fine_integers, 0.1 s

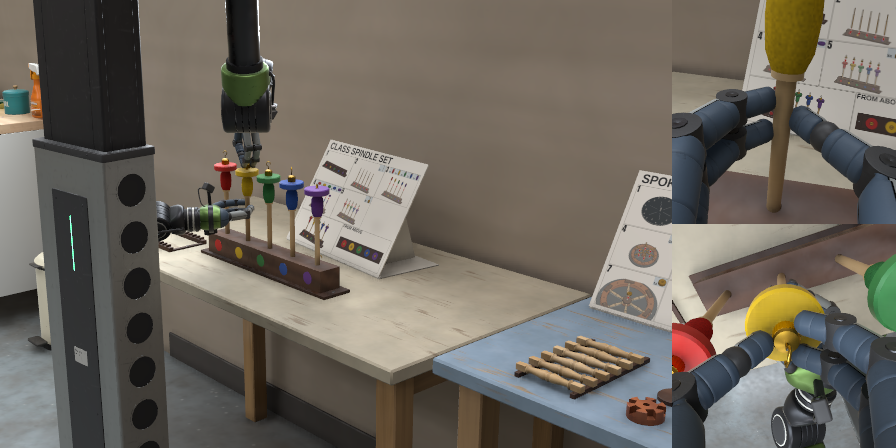R 411 153 264, -1 -3 -100, -29 -96 3, 12, tips 0 -15 144, 12 15 146, -12 11 145. L 404 150 146, 100 1 1, 1 -100 0, 7, tips 0 11 144, 12 -12 146, -12 -13 145. Base. Camera -1139 -1610 740, 70 66 -26, 68 -73 0
41115,15266,26441,30761,-4572,-96,1161,0,-1540,14414,1151,1515,14626,-1152,1148,14486,40426,14976,14587,-22062,-144,-22218,667,0,1127,14439,1152,-1248,14609,-1152,-1253,14549,0,0,0

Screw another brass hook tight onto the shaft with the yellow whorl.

40948,15185,26480,30766,4486,34,1176,0,-1535,14395,1152,1545,14614,-1151,1172,14477,40367,15004,14527,-22831,1640,-22972,0,0,80,14007,1151,-280,14218,-1152,-296,14141,7,1,0
